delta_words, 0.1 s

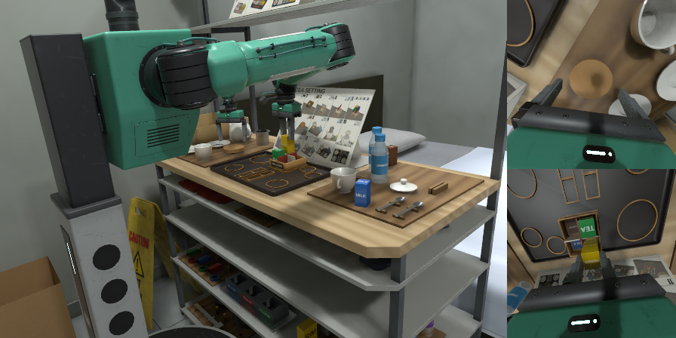R 102 309 1335, 0 100 0, -59 0 81, 30. L -121 357 1577, 1 100 0, -91 0 41, 110. Base. Camera 427, -3 30 95, 100 8 0

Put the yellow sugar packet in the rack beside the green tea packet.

R down 10 tipaway 0 close 30 L right 0 B500500500
